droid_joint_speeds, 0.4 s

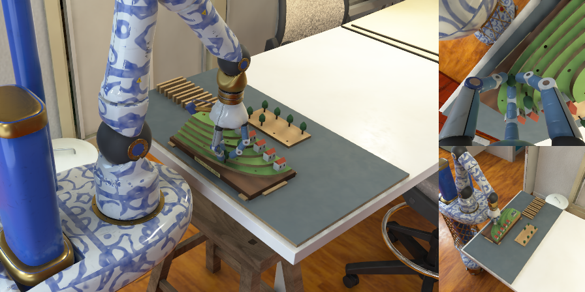R joints 2 3 0 138 1 40 -18, 339 -7 65, -3 1 -100, 97 26 -2, 17, tips 0 -17 146, 13 8 146, -15 8 146. Torso joints 583. Base. Camera -459 -866 864, 56 62 -55, 76 -65 4

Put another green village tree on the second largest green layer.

[0.00, -0.05, 0.00, -0.03, 0.00, 0.08, 0.01, 0.74, 0.000, -0.022, 0.000, 0.020, 0.012, 0.000, -0.018, 0.013, 0.000, 0.000, 0.000, 0.000, 0.000]
